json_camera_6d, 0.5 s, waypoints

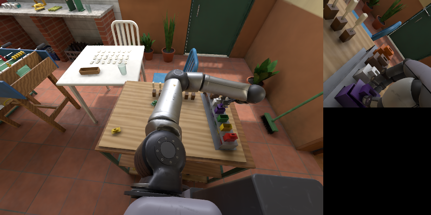R 335 -18 651, 0 62 79, 2 -79 62, 9, tips 12 28 104, 20 49 106, 5 50 105, -8 36 48. Base. Head -85 52. Camera 1419, 0 -61 -79
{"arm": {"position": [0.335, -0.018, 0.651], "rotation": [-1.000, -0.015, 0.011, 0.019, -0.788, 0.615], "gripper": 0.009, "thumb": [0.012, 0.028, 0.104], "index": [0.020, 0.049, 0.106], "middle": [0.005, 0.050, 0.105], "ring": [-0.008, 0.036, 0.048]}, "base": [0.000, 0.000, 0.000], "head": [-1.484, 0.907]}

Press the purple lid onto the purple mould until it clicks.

{"arm": {"position": [0.334, -0.017, 0.653], "rotation": [-1.000, -0.015, 0.011, 0.018, -0.788, 0.616], "gripper": 0.000, "thumb": [0.015, 0.045, 0.098], "index": [0.018, 0.038, 0.102], "middle": [0.004, 0.044, 0.102], "ring": [-0.008, 0.035, 0.048]}, "base": [0.000, 0.000, 0.000], "head": [-1.484, 0.907]}
